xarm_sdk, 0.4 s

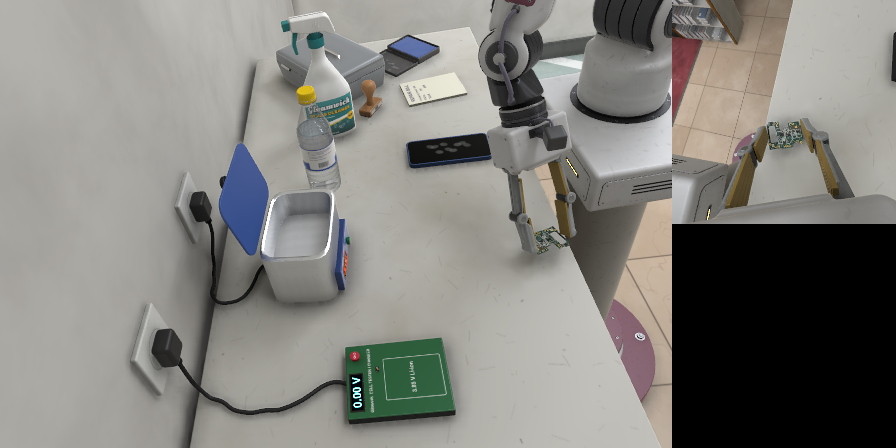R 247 273 55, -14 42 -89, 95 32 0, 56. Camera 526 820 679, 5 -72 -70, -99 8 -15
arm.set_servo_cartesian([247.4, 273.2, 54.6, 179.8, -26.5, 108.8])
arm.set_gripper_position(333)

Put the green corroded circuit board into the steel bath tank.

arm.set_servo_cartesian([301.9, 265.7, 117.4, 179.8, -29.0, 95.7])
arm.set_gripper_position(296)
